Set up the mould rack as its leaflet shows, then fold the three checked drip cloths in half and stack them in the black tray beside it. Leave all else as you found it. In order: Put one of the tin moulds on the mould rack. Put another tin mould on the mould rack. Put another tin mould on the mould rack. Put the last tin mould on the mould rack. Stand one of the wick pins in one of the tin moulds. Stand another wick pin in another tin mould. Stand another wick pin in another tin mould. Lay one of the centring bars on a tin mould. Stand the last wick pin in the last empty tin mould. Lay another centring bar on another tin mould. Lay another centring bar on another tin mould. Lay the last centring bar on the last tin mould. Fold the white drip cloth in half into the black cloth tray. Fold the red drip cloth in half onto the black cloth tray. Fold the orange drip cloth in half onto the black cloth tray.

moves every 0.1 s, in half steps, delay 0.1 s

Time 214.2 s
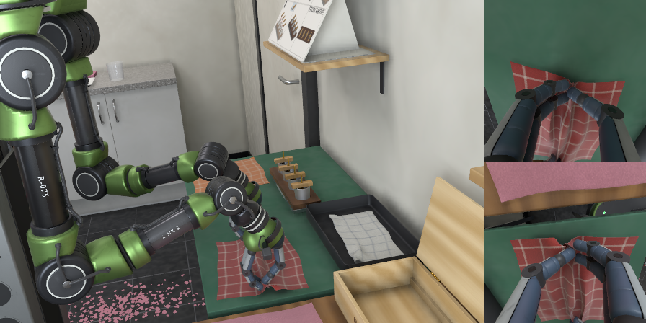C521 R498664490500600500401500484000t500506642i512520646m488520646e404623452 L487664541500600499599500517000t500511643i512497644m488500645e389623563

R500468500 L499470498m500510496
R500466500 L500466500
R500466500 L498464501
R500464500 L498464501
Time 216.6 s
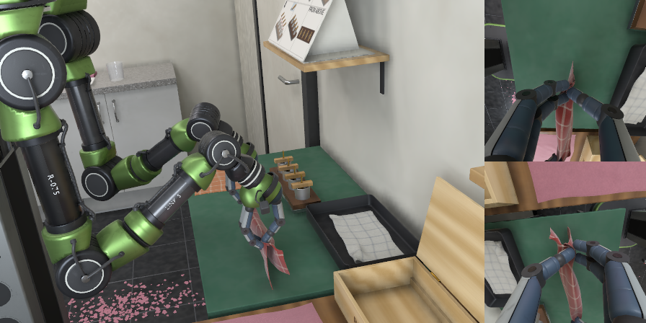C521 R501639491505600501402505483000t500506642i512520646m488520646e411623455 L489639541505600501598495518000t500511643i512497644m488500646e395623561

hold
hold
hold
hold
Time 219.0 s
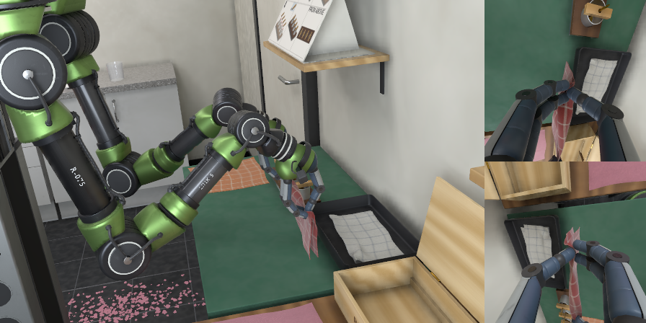C521 R529626501525597504405526484000t500506642i512520646m488520646e430620464 L516627552526597505595474518000t500511643i512498644m488500646e411620559

R569492521501500486500 L569496521503500487500
R569494518503500487500 L569496518503500487500m500510495
R569494518503500487500 L569498518501500486500
R571494517503500487500 L569498518501500486500
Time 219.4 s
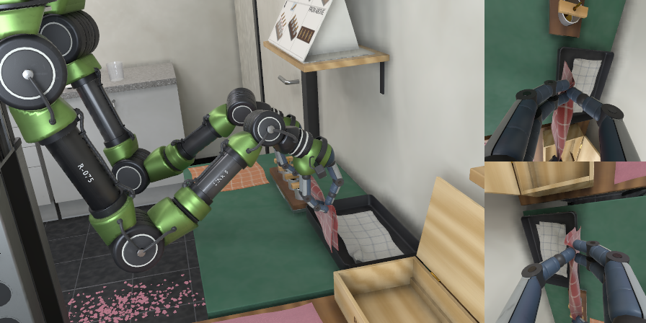C521 R540625505532595505407532484000t500506642i512520646m488520646e436618467 L528627555532595506593468518000t500511643i512498644m488500646e417619559

R571496517503500487500 L569500518503500487500
R571498517503500487500 L571500517503500487500
R571502517503500487500 L570504515503500487500
R570506515501500489500 L570506515501500489500
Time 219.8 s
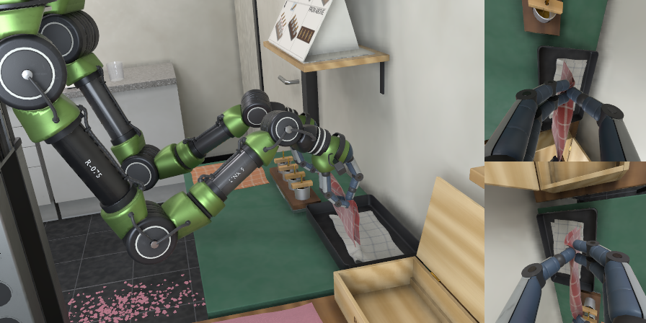C521 R552625508537592507409538485000t500506642i512520646m488520646e443615469 L540627558538592507591462517000t500511643i512498644m488500646e423617559

R571508514501500489500 L568508514502500490500
R570510513502500490500 L568512514501500492500
R569512511502500490500 L569514511501500492500
R567516510 L566518511501500492500
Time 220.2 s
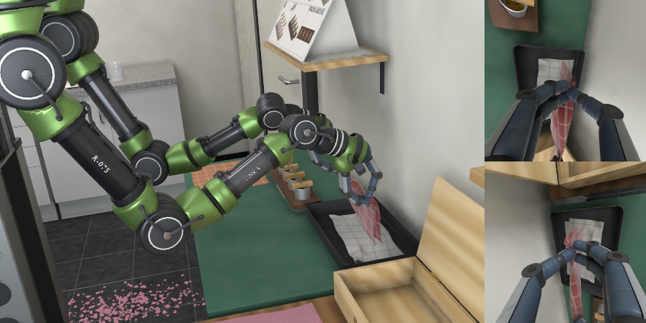C521 R564627510542590507411543485000t500506642i512520646m488520646e449612471 L551629560542590508589457517000t500511643i512498644m488500646e430614559

R563522511501500494500 L563520511
R557522510501500494500 L556524511
R549524509 L547524510500500497500
R539522507 L538520508500500497500
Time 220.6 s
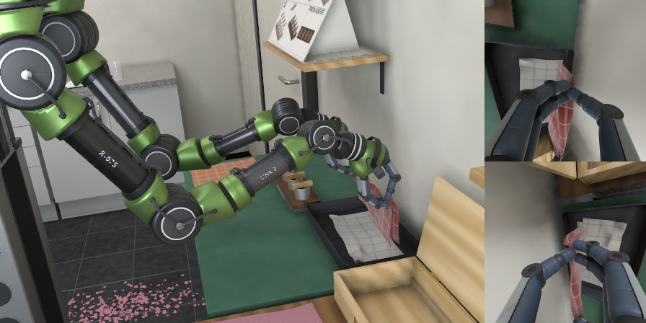C521 R574631512545589507412545485000t500506642i512520646m488520646e455609473 L561633562544589508588455517000t500511643i512498644m488500646e437610560

R529516504 L528516506
R517510502 L517510502
hold
hold
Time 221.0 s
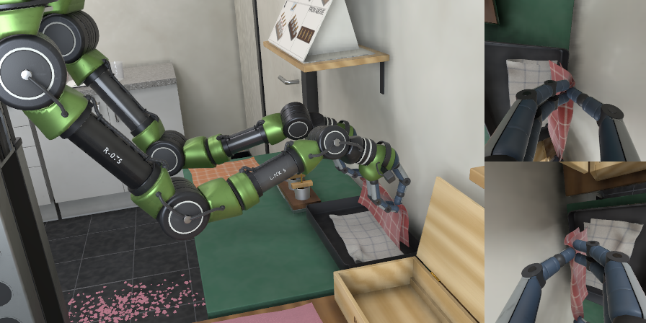C521 R578633512545589508412546485000t500506642i512520646m488520646e458607474 L565636563545589508587454517000t500511643i512498644m488500646e439609560

hold
hold
hold
hold
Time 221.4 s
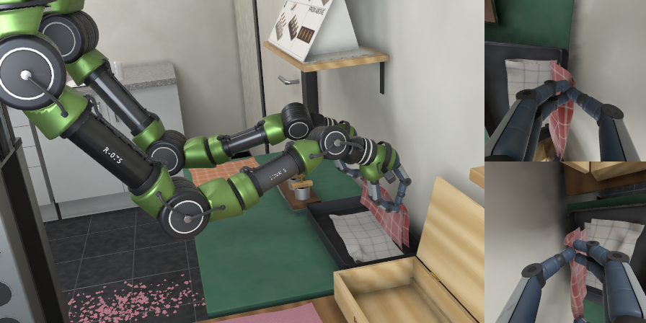C521 R578633512545589508412546485000t500506642i512520646m488520646e458607474 L565636563545589508587454517000t500511643i512498644m488500646e439609560

hold
hold
hold
hold
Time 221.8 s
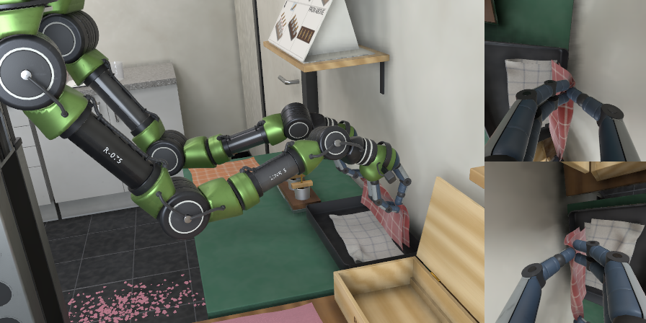C521 R578633512545589508412546485000t500506642i512520646m488520646e458607474 L565636563545589508587454517000t500511643i512498644m488500646e439609560

hold
hold
hold
hold
